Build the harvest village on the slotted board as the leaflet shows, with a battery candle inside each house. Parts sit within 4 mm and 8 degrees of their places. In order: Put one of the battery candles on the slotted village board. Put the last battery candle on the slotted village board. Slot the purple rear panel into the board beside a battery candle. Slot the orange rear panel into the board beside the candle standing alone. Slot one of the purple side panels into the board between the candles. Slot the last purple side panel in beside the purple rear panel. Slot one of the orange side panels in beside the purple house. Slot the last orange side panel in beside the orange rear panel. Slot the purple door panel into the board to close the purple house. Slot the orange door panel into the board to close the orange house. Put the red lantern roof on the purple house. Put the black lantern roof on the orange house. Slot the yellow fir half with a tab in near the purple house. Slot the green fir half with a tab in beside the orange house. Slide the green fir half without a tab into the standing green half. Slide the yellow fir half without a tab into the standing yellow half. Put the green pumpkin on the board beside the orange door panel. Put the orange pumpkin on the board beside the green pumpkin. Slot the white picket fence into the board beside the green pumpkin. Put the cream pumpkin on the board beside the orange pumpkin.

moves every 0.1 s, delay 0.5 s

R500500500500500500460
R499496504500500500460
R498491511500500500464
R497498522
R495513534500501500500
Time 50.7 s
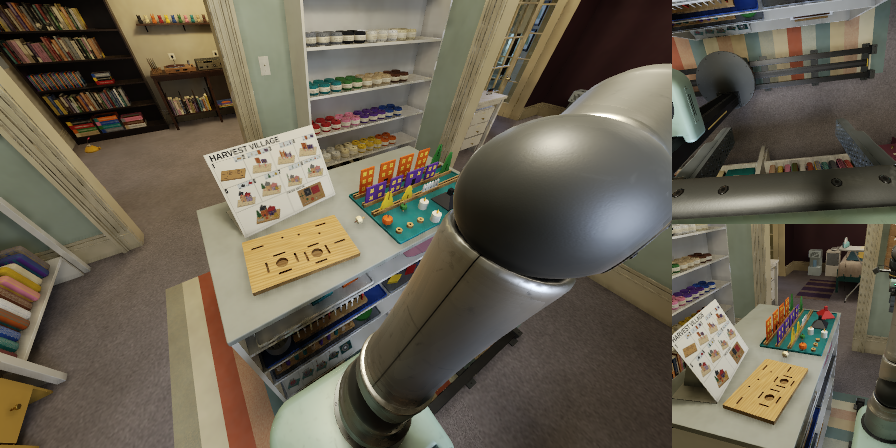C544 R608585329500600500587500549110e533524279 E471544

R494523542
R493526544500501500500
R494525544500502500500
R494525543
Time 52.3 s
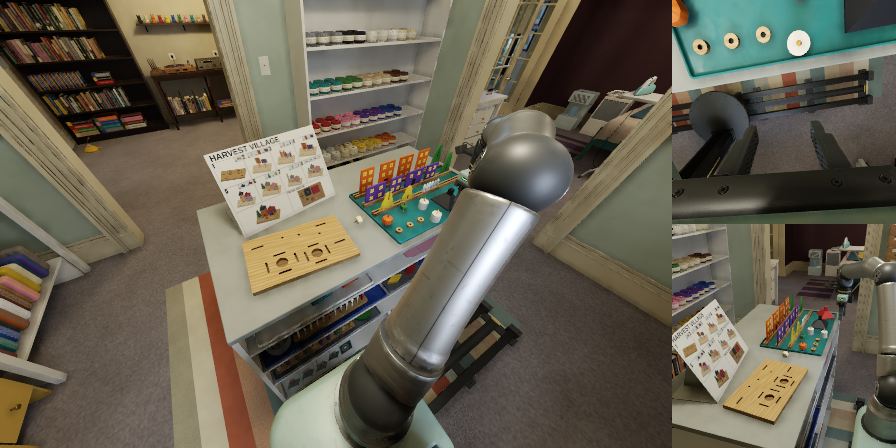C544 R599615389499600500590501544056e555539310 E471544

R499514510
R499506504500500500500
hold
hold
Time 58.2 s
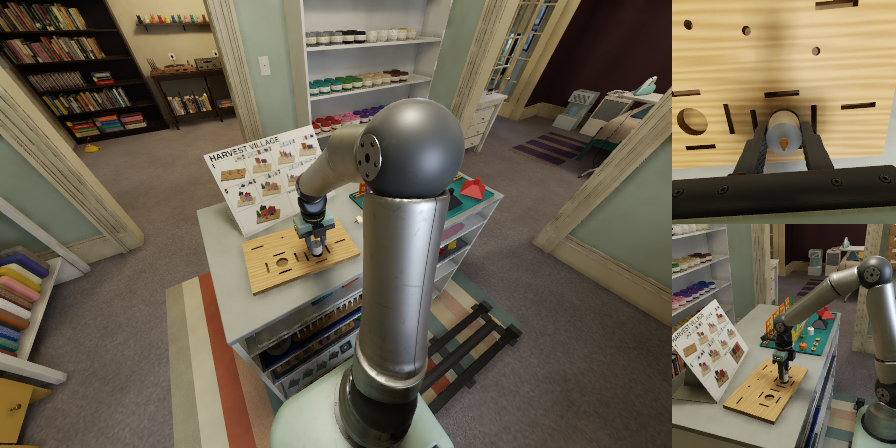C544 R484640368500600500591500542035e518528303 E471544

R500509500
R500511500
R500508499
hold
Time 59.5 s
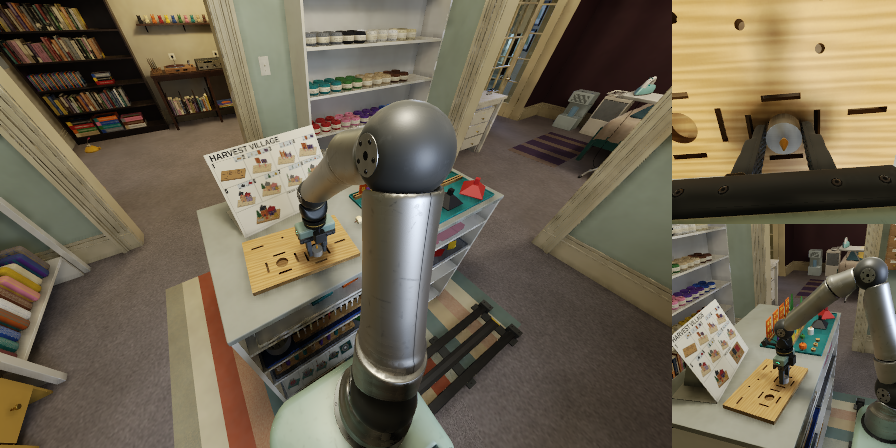C544 R484645367500600500591500542049e518529306 E471544

R506468504
R514469509
R525481515
R534494521
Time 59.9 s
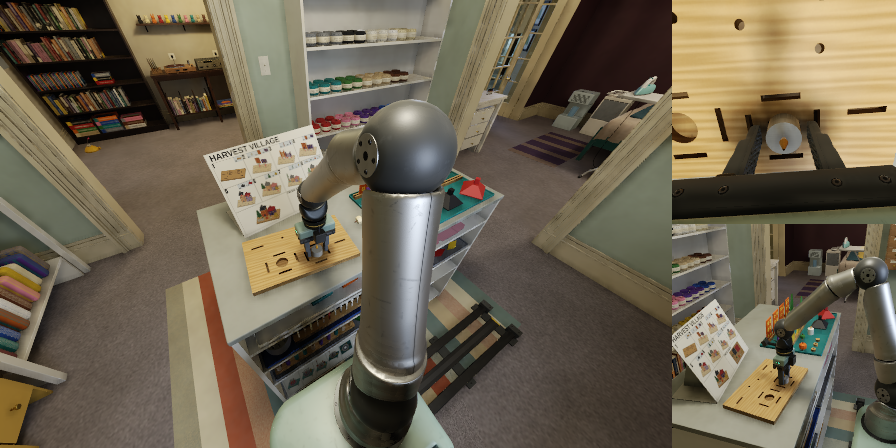C544 R484644367500600500591500542049e518529306 E471544

R537500523
R536501521
R528501517
R519501512
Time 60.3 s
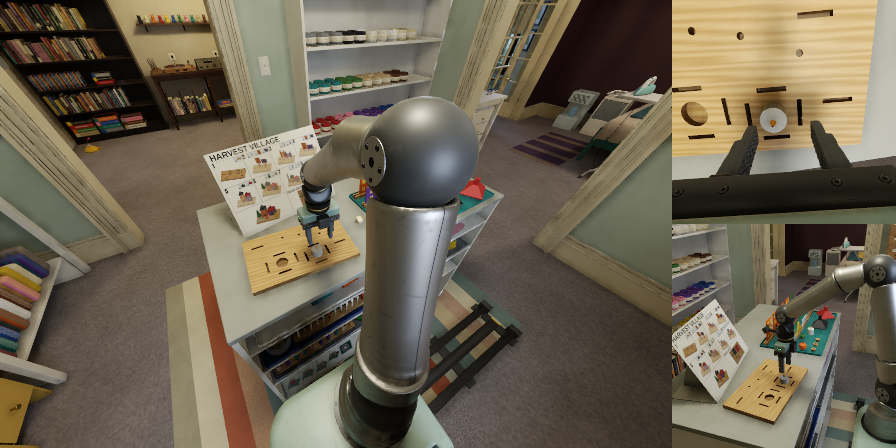C544 R489631370500600500591500542057e518526298 E471544

R509500506
hold
hold
R500500500
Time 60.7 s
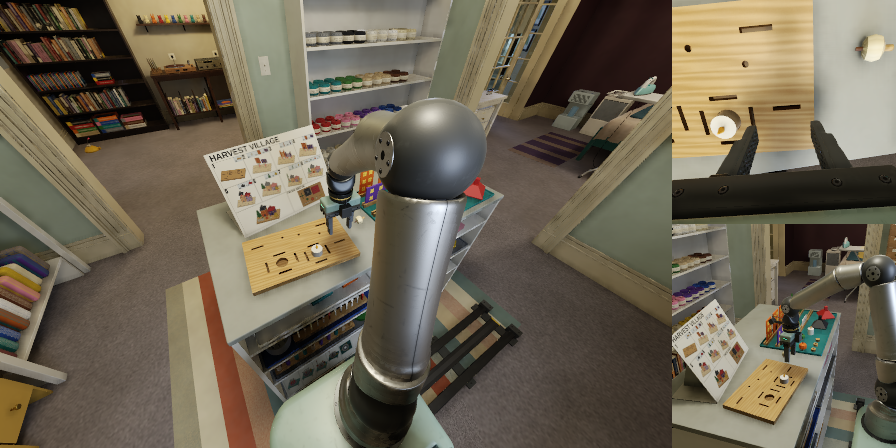C544 R503630379499600500591501542057e522527302 E471544

hold
B500495500
R500500500500501500500 B500486500
B501475500
R501501501500500500500 B501466500
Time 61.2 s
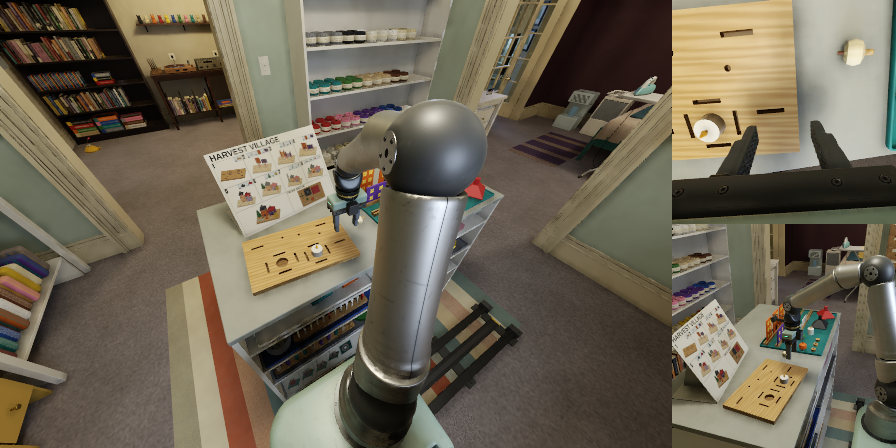C544 R508631382500600500591500542057e524528304 E471544

B501458500
B502450501
B501444501
B501439500
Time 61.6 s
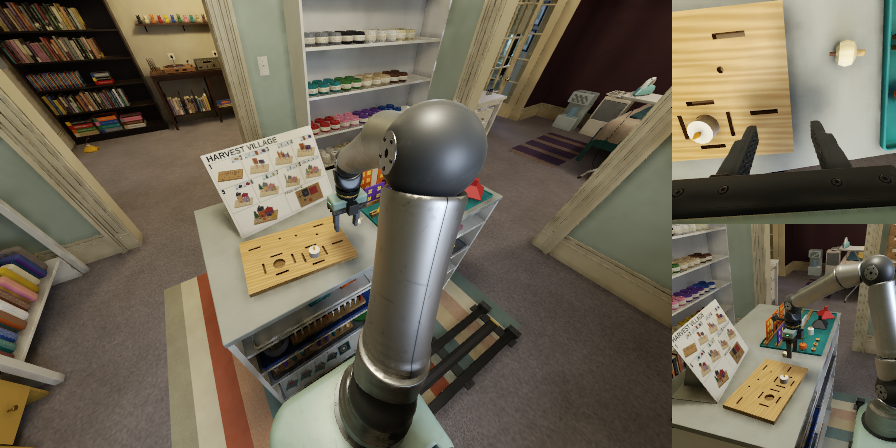C544 R508631382500600500591500542057e523528304 E471544

B502436500
B502434501
B502433501
B502435500
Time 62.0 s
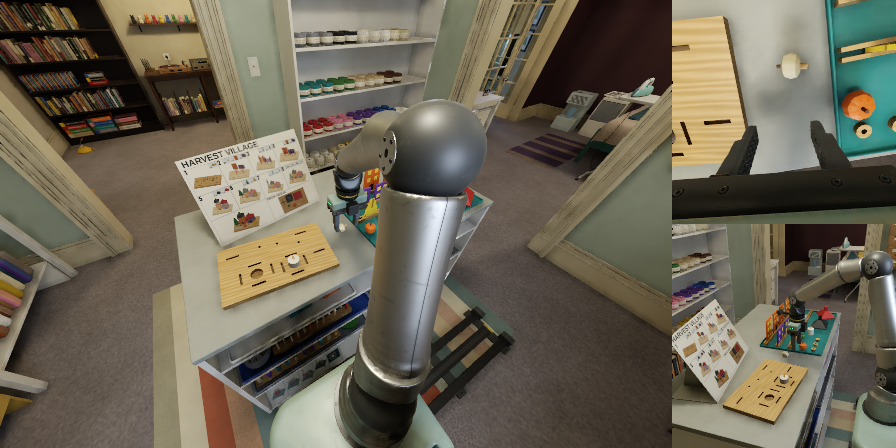C544 R508631382500600500591500542057e521528303 E471544

R500500500 B501438500
B501442500
B502447500
B501454501
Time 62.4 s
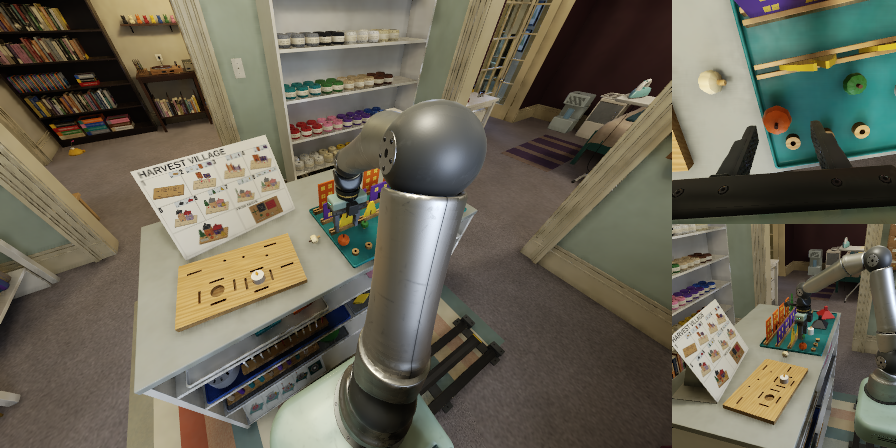C544 R508631382500600500591500542057e520528303 E471544

B500462501
B501471500
B501480500
B500491500
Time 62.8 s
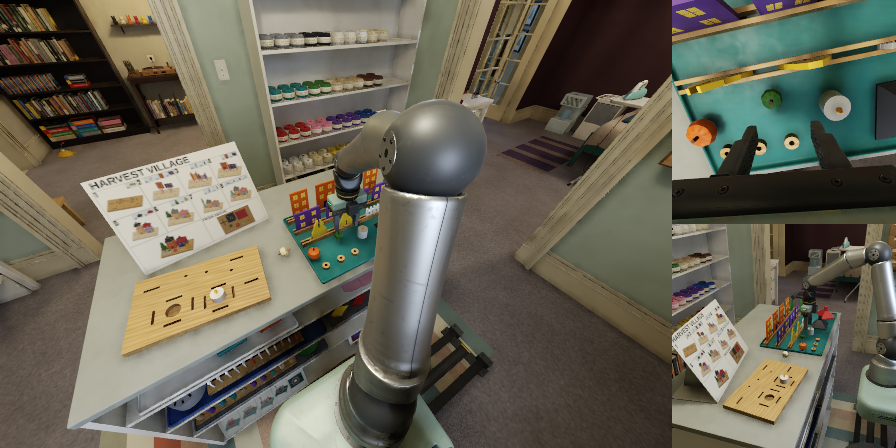C544 R508631382500600500591500542057e521528303 E470544

hold
hold
hold
hold
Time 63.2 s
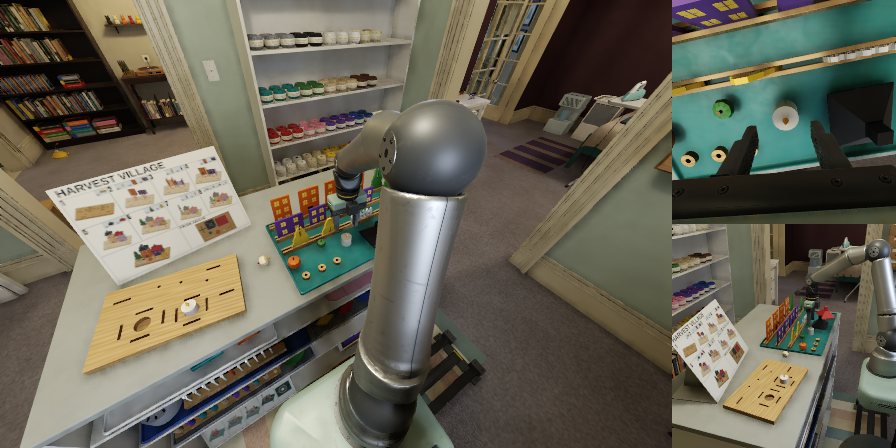C544 R508631382500600500591500542057e523528303 E470544

hold
R498516497
R497531495
R497534496
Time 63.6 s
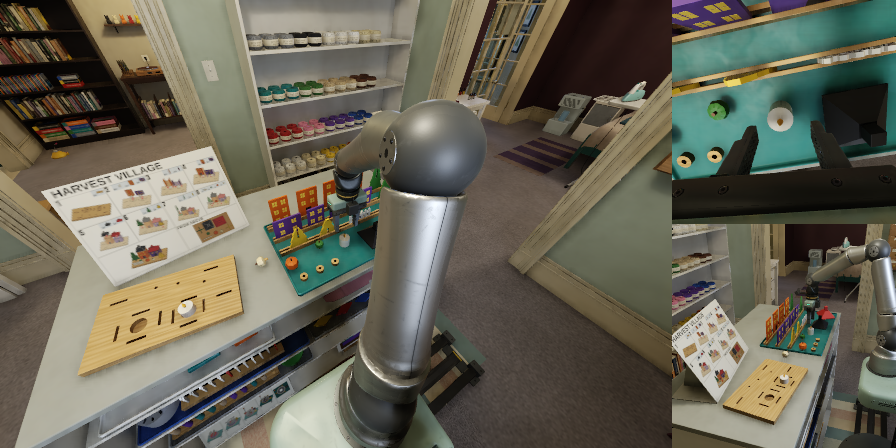C544 R508631382500600500591500542057e524528304 E471544

R499528498
R500516500
hold
hold
hold
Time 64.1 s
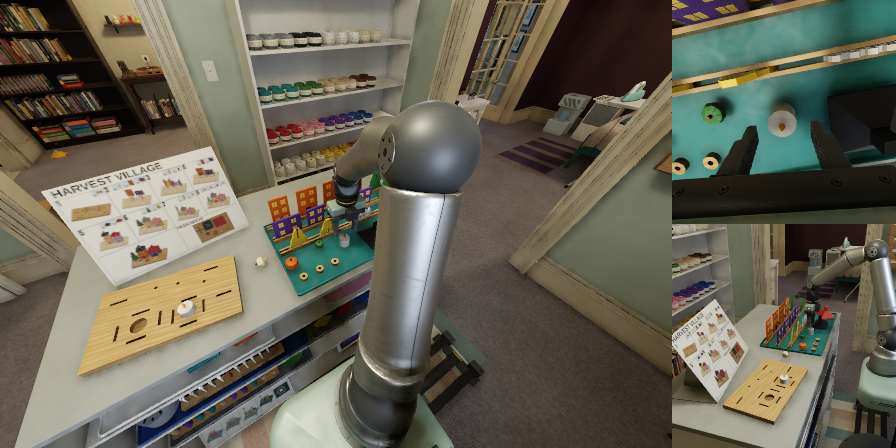C544 R507638381500600500591500542057e524529307 E471544

R500500500500500500460
R500500500500500500460
R500500500500500500460
R500500500500500500490
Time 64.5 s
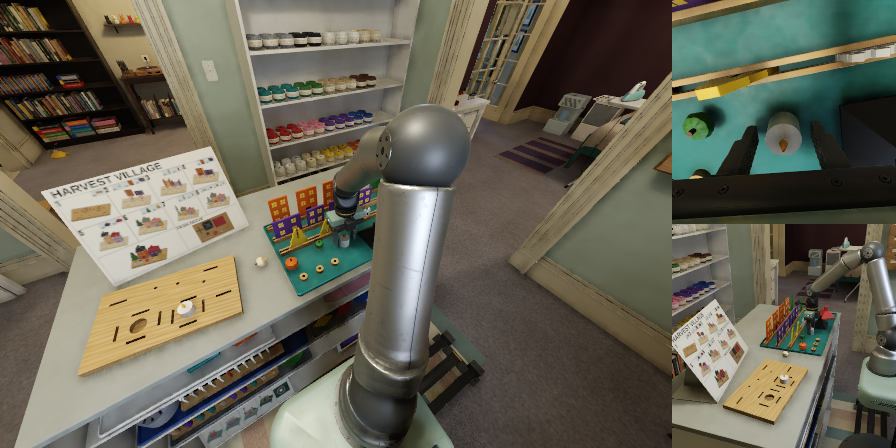C544 R507645380500600500591500542057e524531311 E471544

R500500500500500500490
R500500500500500500490
hold
hold
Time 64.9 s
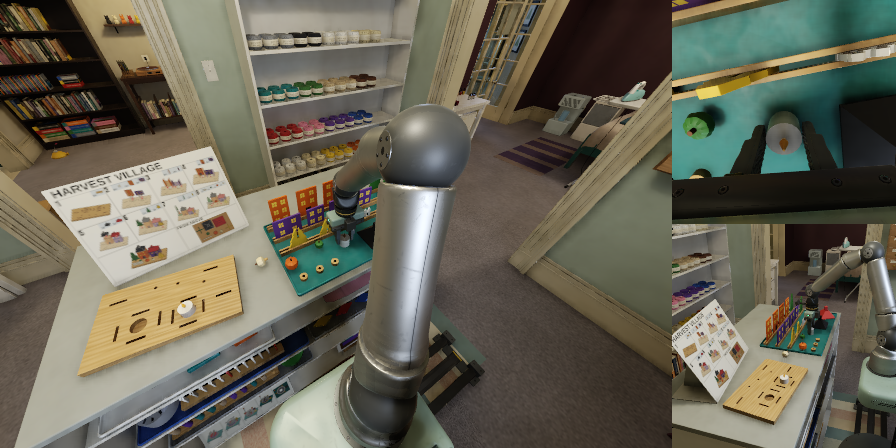C544 R507645380500600500591500542035e524531311 E471544

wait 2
R499484500
R497468498
R486463492
R474468486
R463480480
R458492477
R455498476
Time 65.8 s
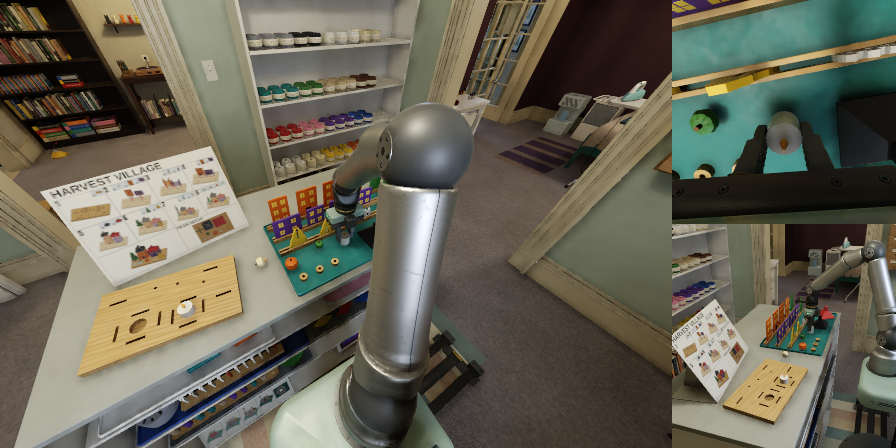C544 R507640380500600500591500542035e524530309 E471544

R455499475
R455499475
R455499476
R454499476
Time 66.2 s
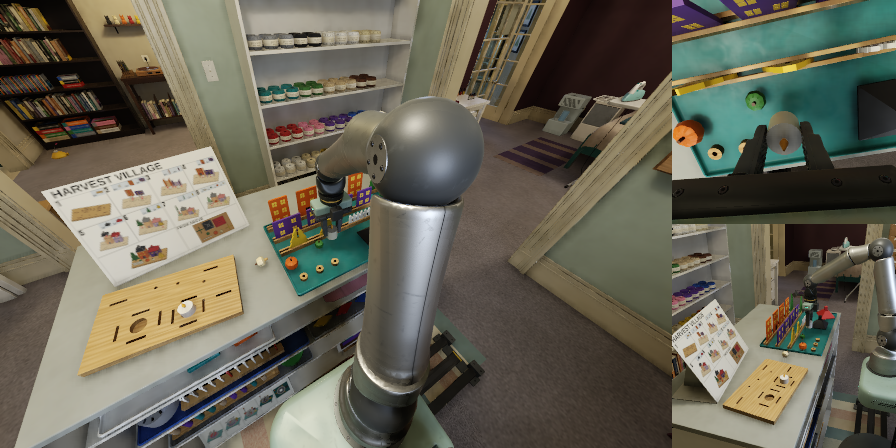C544 R494629373500600500591500542035e520526299 E471544

R455499476
R455500475
R455499475
R455499476e490504509
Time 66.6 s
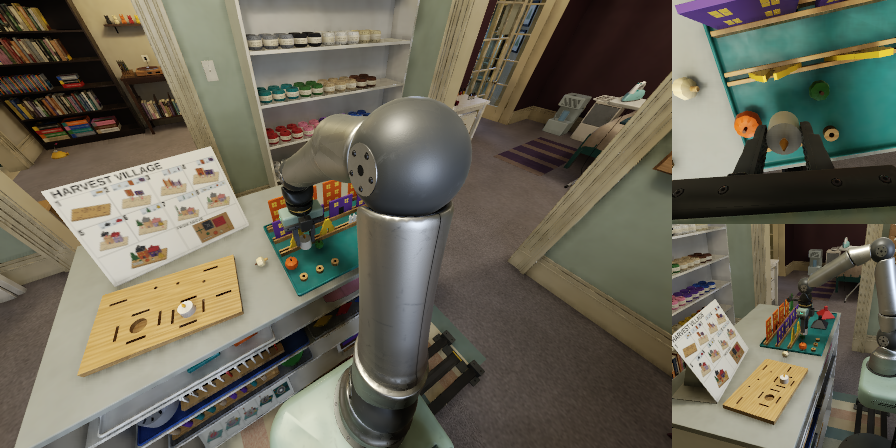C544 R474629362500600500591500542035e515525295 E471544

R455499476
R455499476
R454499475
R455500476
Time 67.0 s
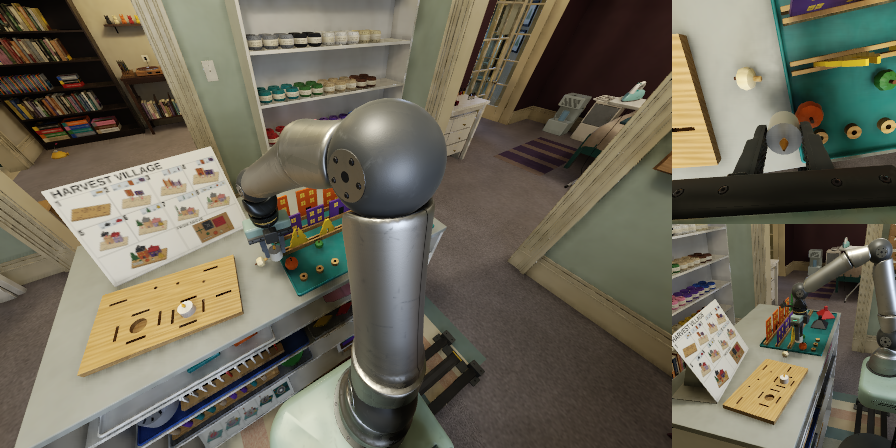C544 R454628351500600500591500542035e510526295 E471544

R455500476
R455499475
R455499475
R455500476
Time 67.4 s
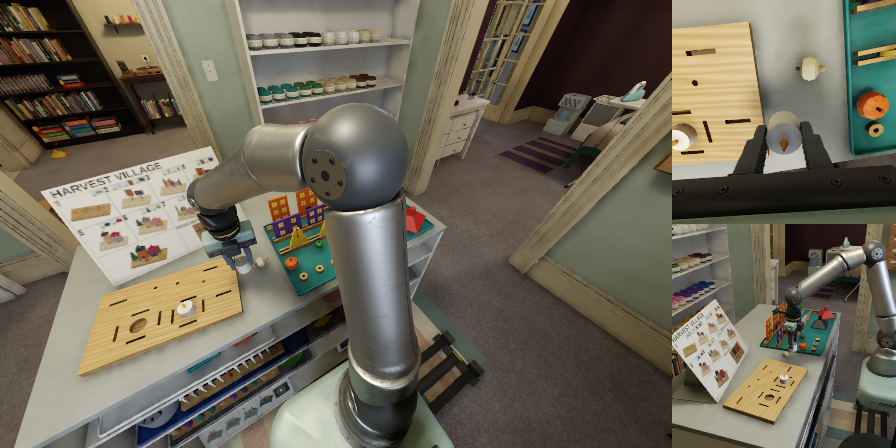C544 R433628340500600500591500542035e504528299 E471544

R455500476
R455499475e469516507
R455499475
R455500476
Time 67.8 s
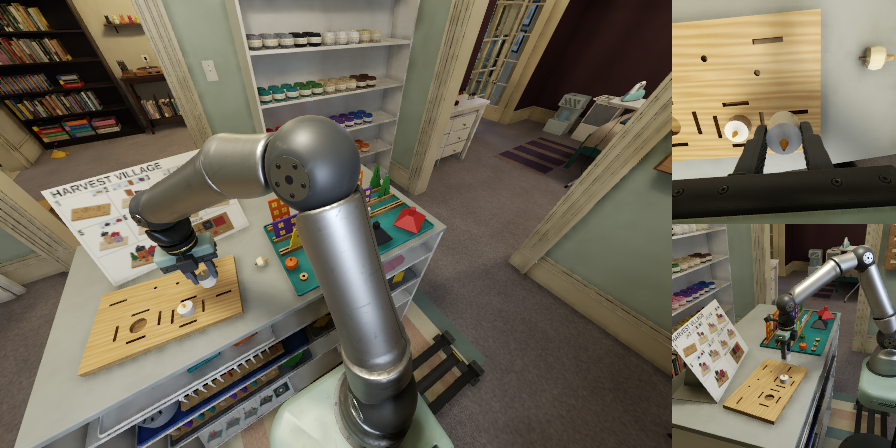C544 R413627329500600500591500542035e494532304 E471544

R457502476
R466515481
R476527487
R488528495
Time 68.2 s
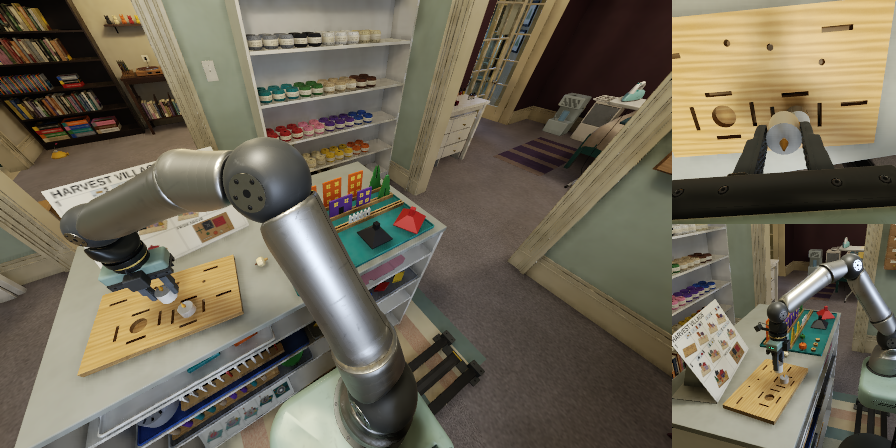C544 R393627318500600500591500542035e480539307 E471544

R497522498
R500512500
hold
hold
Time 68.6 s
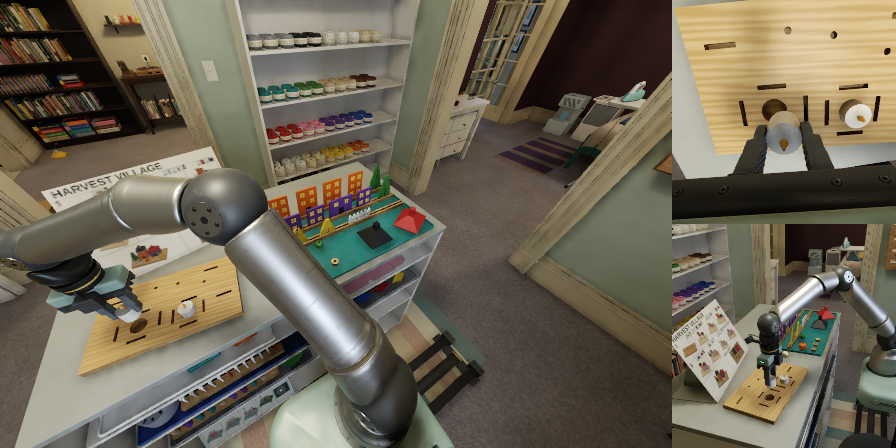C544 R376632309500600500591500542035e465548306 E471544

hold
R501502500
R501505500
R500506500
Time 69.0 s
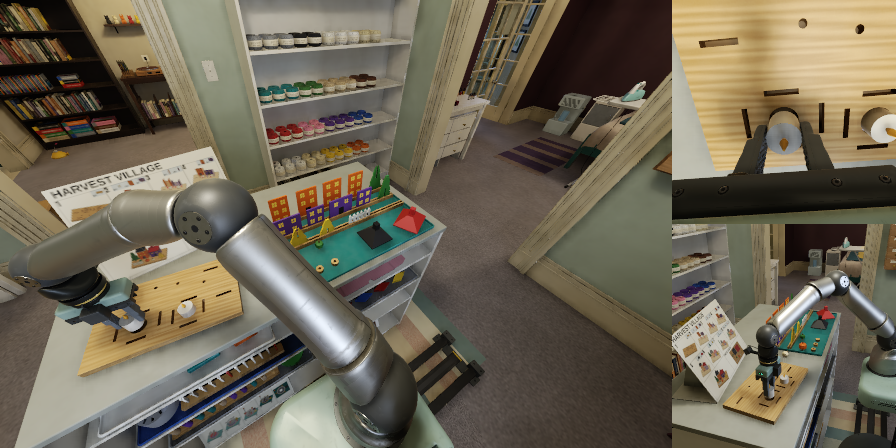C544 R374640308500600500591500542035e460552307 E471544

R499507500
R500509500
R500511500
R500507500
hold
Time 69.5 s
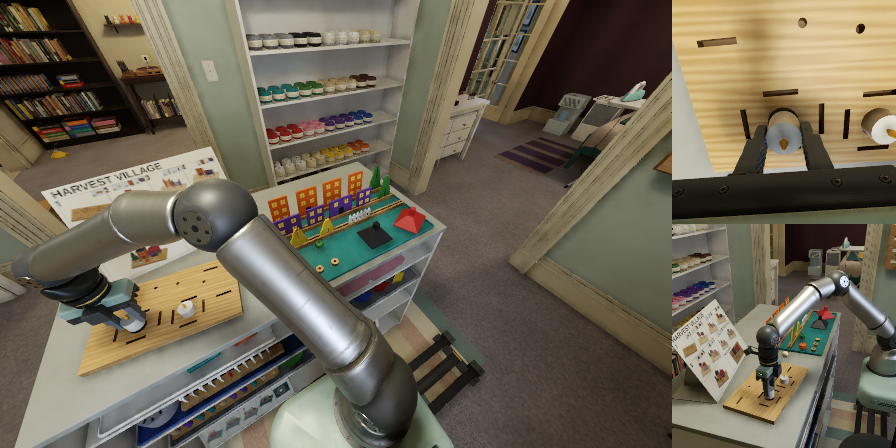C544 R374640308500600500591500542035e460552307 E471544

hold
R500500500500500500514
hold
hold
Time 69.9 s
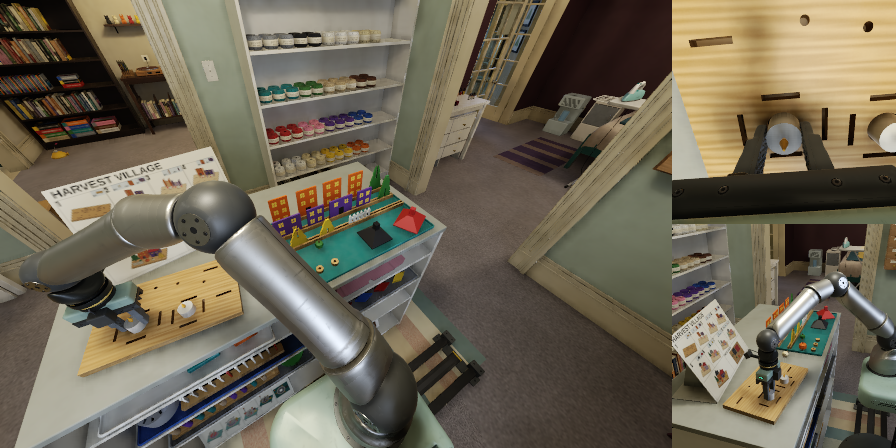C544 R374644308500600500591500542035e459553307 E471544

hold
R500491500
R500476500e507494500
R503467502500500500478
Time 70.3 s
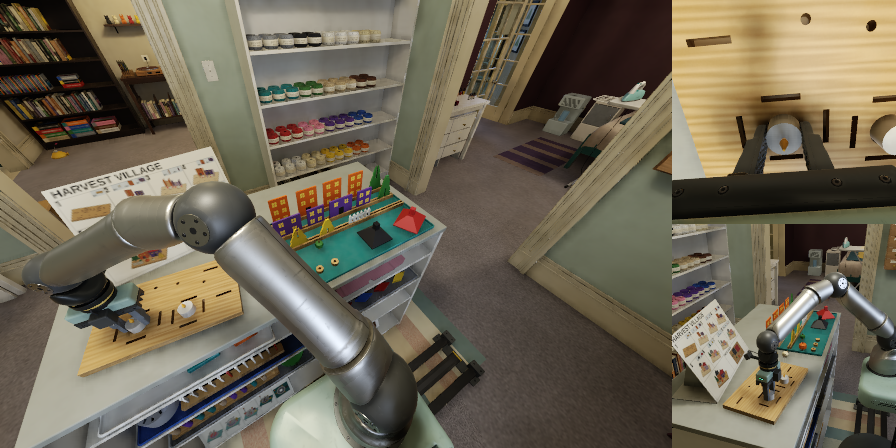C544 R374645308500600500591500542048e459553308 E471544

R507467507
R512475512500495500500
R517487517500488500500
R523495522500484500500
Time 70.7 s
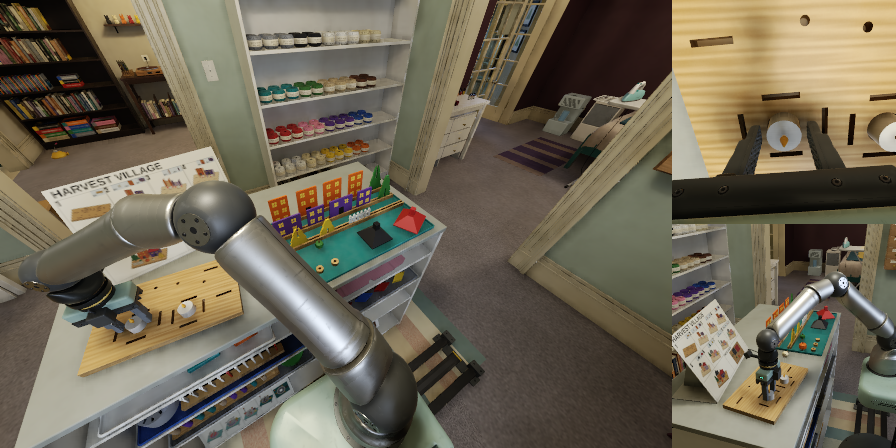C544 R374642308500600500591500542049e459553307 E471544

R527496526500483500500
R530495529500483500500
R531495530500482499500
R531495531500482499500e526493512
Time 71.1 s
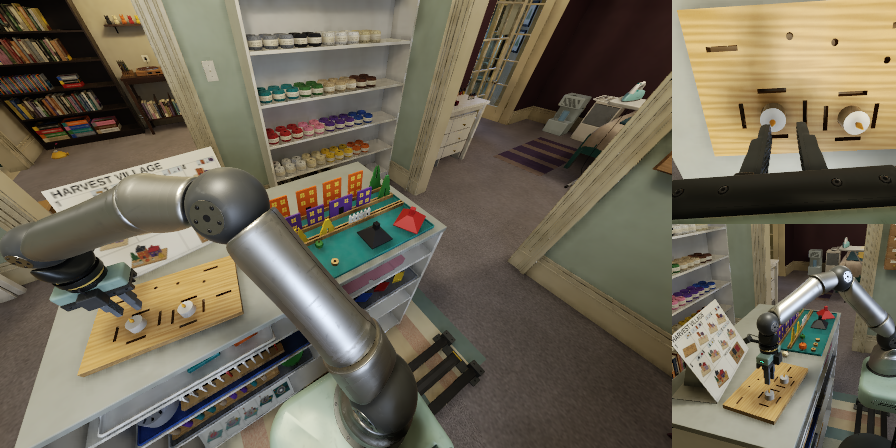C544 R378629312499600500588500547027e465548307 E471544

R531496530500482500500e527494512
R531496530500482500500
R531495530500482500500
R531495530500482499500
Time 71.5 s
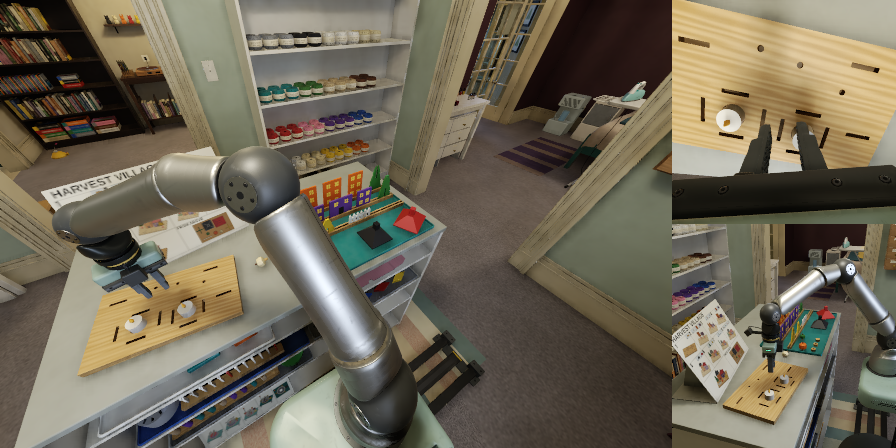C544 R391627324499600500573500568027e475543311 E471544

R531495530500483499500
R531496529500483500500
R531496530500482500500
R531495531500482500500
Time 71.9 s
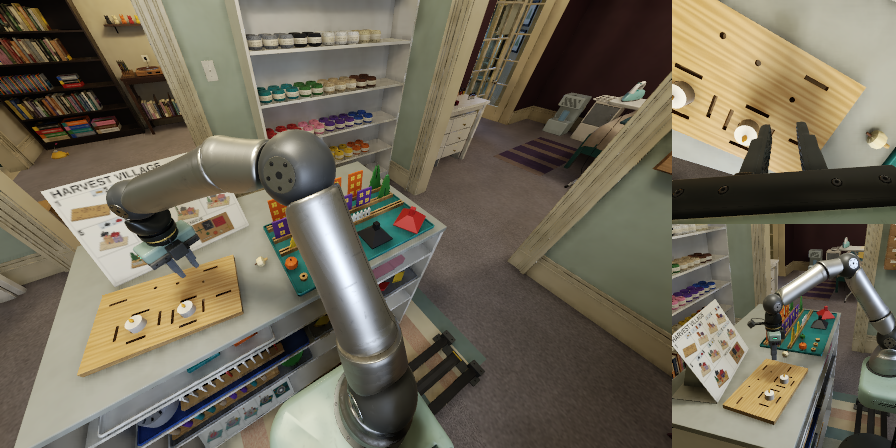C544 R404625338499600500551500586027e487540316 E471544

R530496530500482500500e522501509
R531496530500482500500
R531496530500482499500
R531495530501482499500
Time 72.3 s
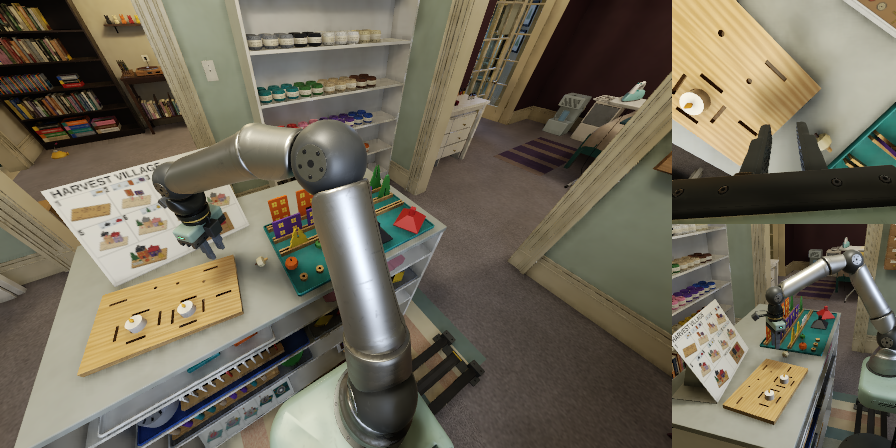C544 R418623351499600500526500597027e497537318 E471544

R531496530500482500500
R531496530500482500500
R531496530500482500500
R530495529500483500500e519507511
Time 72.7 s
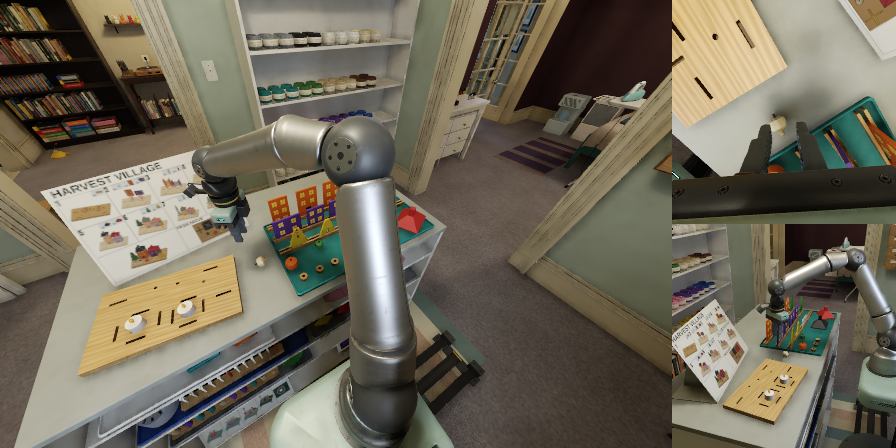C544 R432621364499600500498500600027e507537321 E471544

R528496528500484500500e518508511
R523501523501487500500e513507509
R513507513501492500500
R506508506
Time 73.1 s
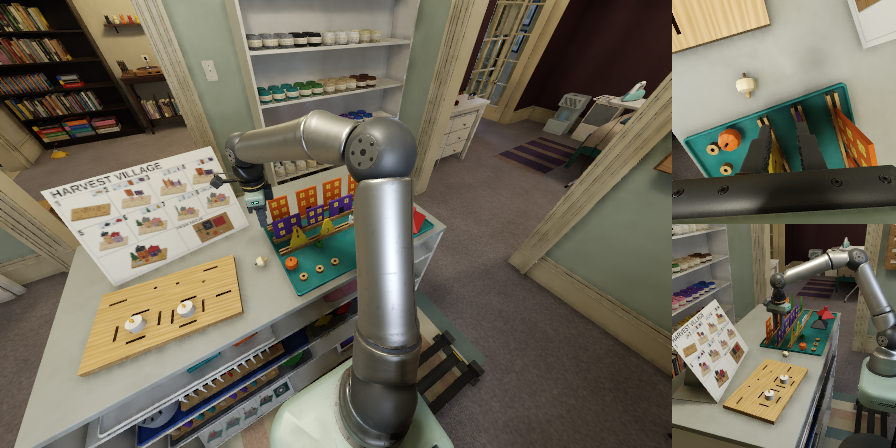C544 R446619378500600500470500595027e515539325 E471544

R501504501500499500500
hold
hold
R500501500
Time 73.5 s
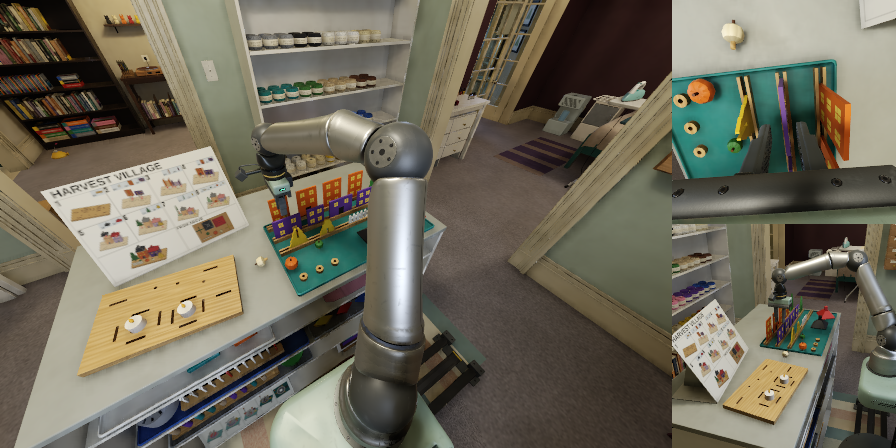C544 R457619389499600500450500587027e523542329 E471544

hold
hold
hold
hold
R500517499
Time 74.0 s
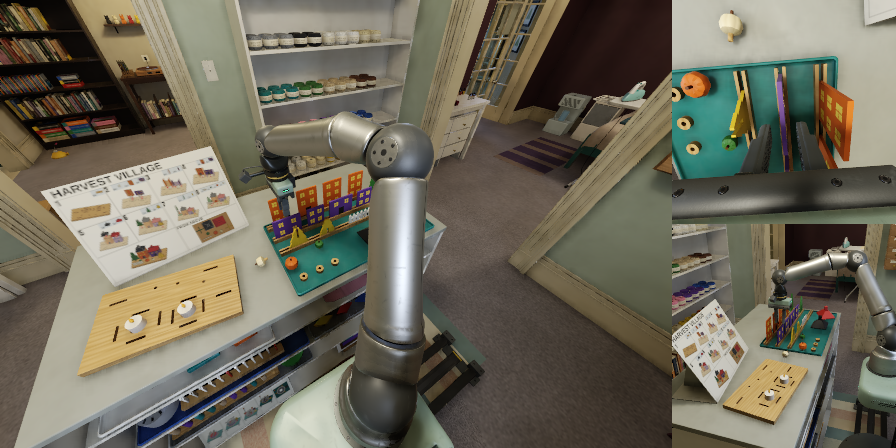C544 R458620389499600500448499586027e524543330 E471544

R500532499500501499500
R500534500
R500528500500500500500
R501516500
hold
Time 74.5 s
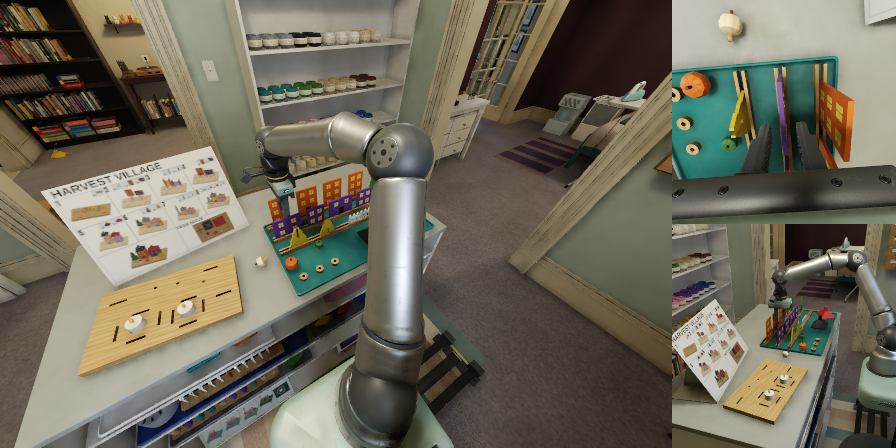C544 R458621389499600500449499586027e524543330 E471544

hold
hold
hold
hold
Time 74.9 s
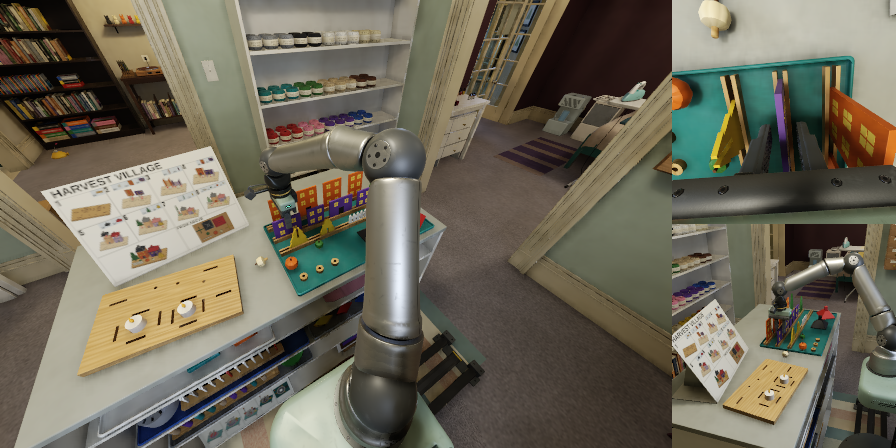C544 R458635389500600500449500586027e523546334 E471544

hold
R500499500
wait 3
R500500500500500500474
hold
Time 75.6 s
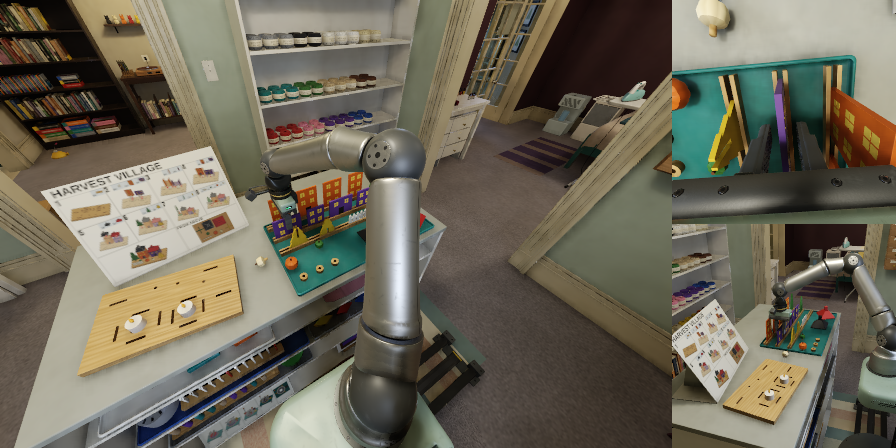C544 R458635389500600500449500586027e523546334 E471544

hold
hold
hold
hold
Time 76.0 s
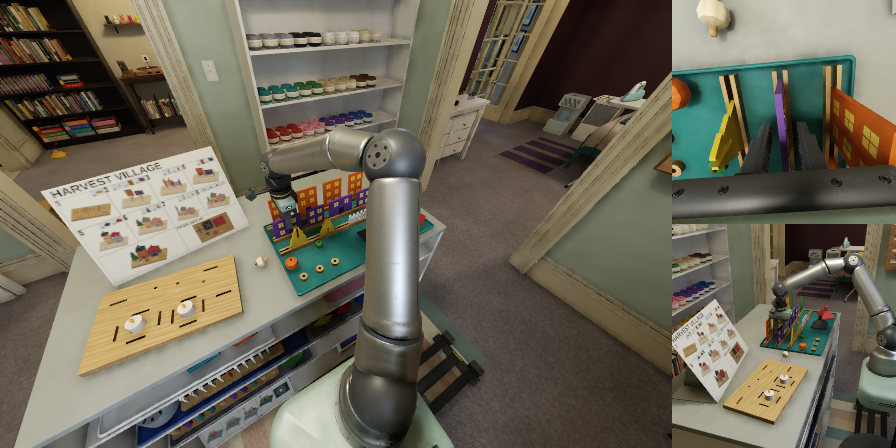C544 R458635389500600500449500586024e523546334 E471544

R500484500
R498469498
R488469486e497490488
R476478474500501500500
R469487466
R466494461499501500500
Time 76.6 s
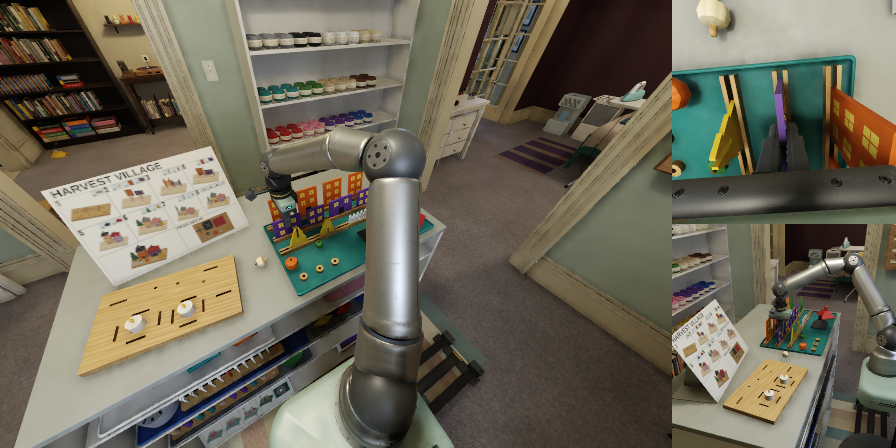C544 R458634389500600500449500586005e523546334 E471544

R466498461499502500500
R465497461500502500500
R465497461
R465497461500501500500e482498495
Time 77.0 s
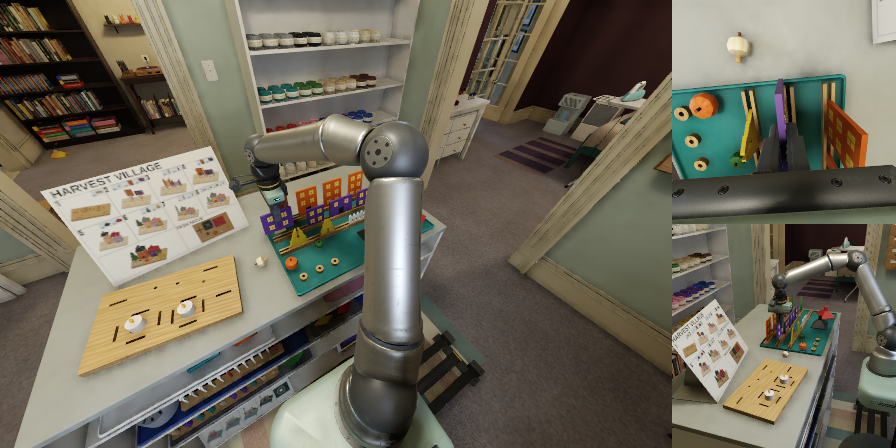C544 R451622381500600500450500587005e521542329 E471544

R465498461
R465498461500501500500
R465497461500502501500
R465497461
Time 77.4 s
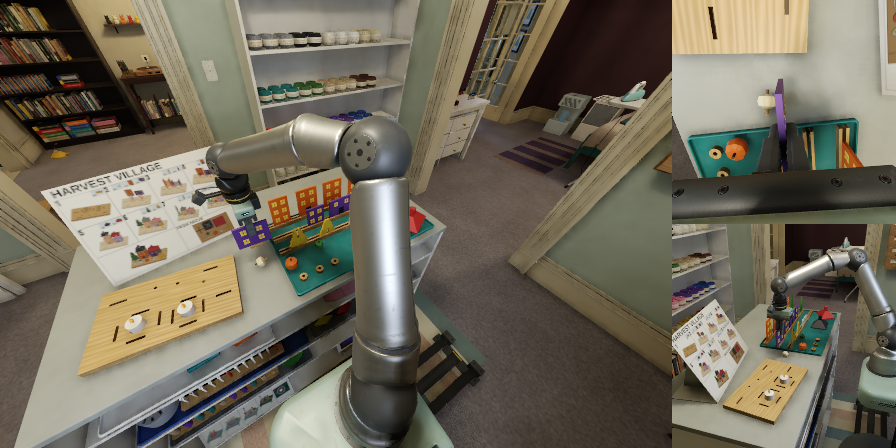C544 R435621364500600500452500588005e513538324 E471544

R465497461499501500500
R465498461500501500500
R465498462500501500500e473507497
R465497461500502500500e472509497
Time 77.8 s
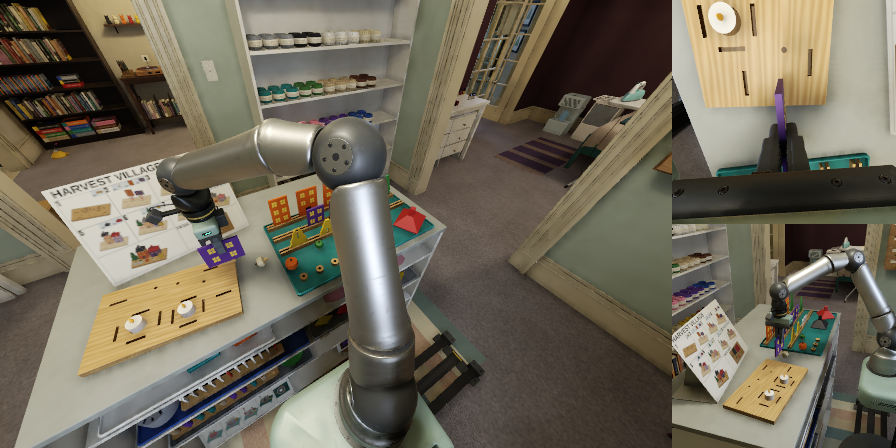C544 R420620346500600500453500588005e504538321 E471544

R465498461e470510494
R465497461500501501500e470510492
R465497462500501501500
R467500463500501500500
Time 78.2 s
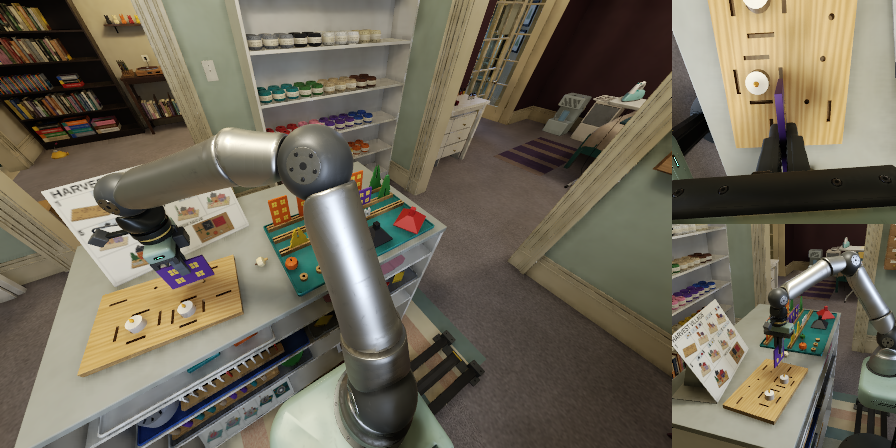C544 R404619329500600500455500589005e493539318 E471544

R474513470500501500500
R482526480
R491528490
R497522497
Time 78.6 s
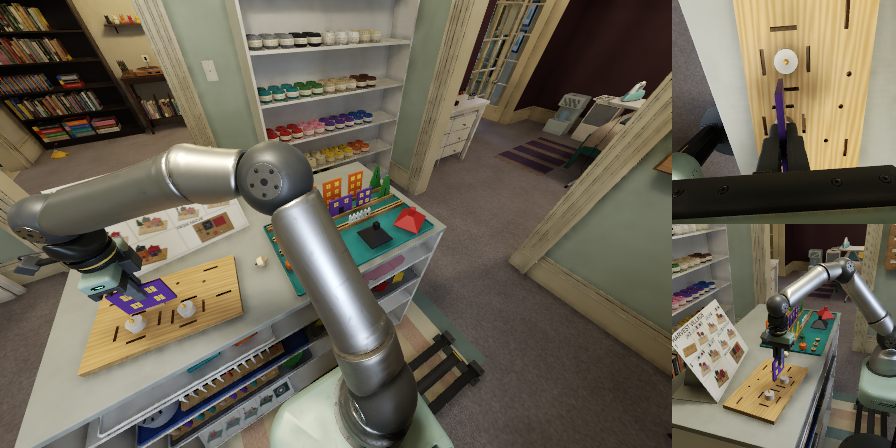C544 R389618312500600500457500590005e479543316 E471544

R500512500
hold
hold
hold
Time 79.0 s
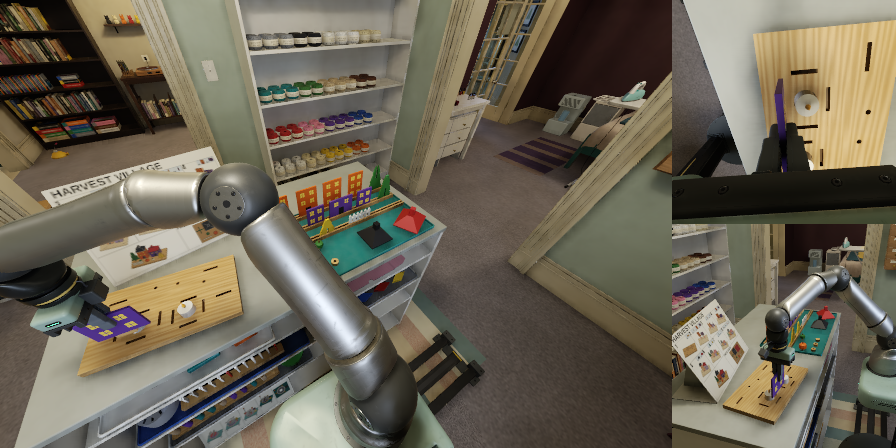C544 R378625300500600500458500591005e467549312 E471544

R501503501
R501506501
R500507501
R500507500
R500509500
